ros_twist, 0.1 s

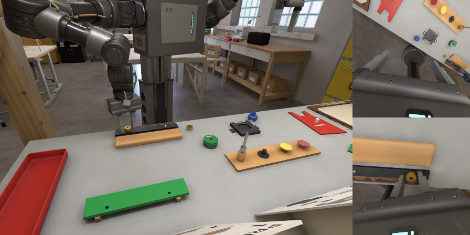R 350 -394 41, 0 0 -100, -3 -100 0, 34. L 546 185 385, 0 0 -100, 0 -100 0, 110. Camera 930 -590 414, -70 52 -49, 58 81 3

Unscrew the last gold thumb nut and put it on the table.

right_twist: {linear: {x: 0.000, y: 0.000, z: 0.000}, angular: {x: 0.00, y: 0.00, z: 0.00}}
right_gripper: {position: 0.000}
left_twist: {linear: {x: 0.000, y: 0.000, z: 0.000}, angular: {x: 0.00, y: 0.00, z: 0.00}}
left_gripper: {position: 0.110}
